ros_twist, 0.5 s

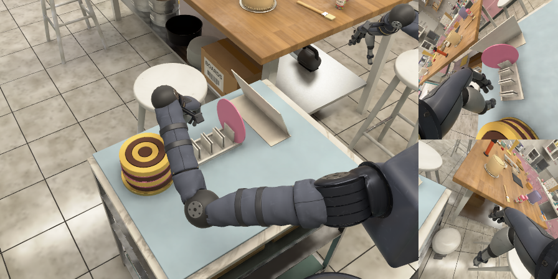R 660 -230 262, 0 0 -100, 100 0 0, 96, tips 15 -12 123, 21 106 124, 4 106 125, -13 107 122, -28 104 102. L 573 423 186, 9 5 -99, -62 79 -1, 20, tips 15 -29 124, 23 -65 125, 6 -64 125, -10 -40 66, -21 -39 59. Base. Camera -323 652 1128, 64 -21 -74, -31 -95 0

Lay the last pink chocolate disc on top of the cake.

right_twist: {linear: {x: 0.000, y: 0.000, z: 0.000}, angular: {x: 0.00, y: 0.00, z: 0.00}}
right_gripper: {position: 0.096}
right_thumb: {thumb_x: 0.000, thumb_y: 0.000, thumb_z: 0.000}
right_index: {index_x: 0.000, index_y: 0.000, index_z: 0.000}
right_middle: {middle_x: 0.000, middle_y: 0.000, middle_z: 0.000}
right_ring: {ring_x: 0.000, ring_y: 0.000, ring_z: 0.000}
right_little: {little_x: 0.000, little_y: 0.000, little_z: 0.000}
left_twist: {linear: {x: 0.036, y: -0.218, z: 0.037}, angular: {x: 0.08, y: -0.12, z: -0.50}}
left_gripper: {position: 0.014}
left_thumb: {thumb_x: 0.000, thumb_y: -0.006, thumb_z: -0.002}
left_index: {index_x: 0.000, index_y: 0.005, index_z: -0.001}
left_middle: {middle_x: 0.000, middle_y: 0.002, middle_z: -0.001}
left_ring: {ring_x: 0.000, ring_y: 0.000, ring_z: -0.003}
left_little: {little_x: 0.001, little_y: 0.000, little_z: -0.001}
cmd_vel: {linear: {x: 0.000, y: 0.000}, angular: {z: 0.000}}
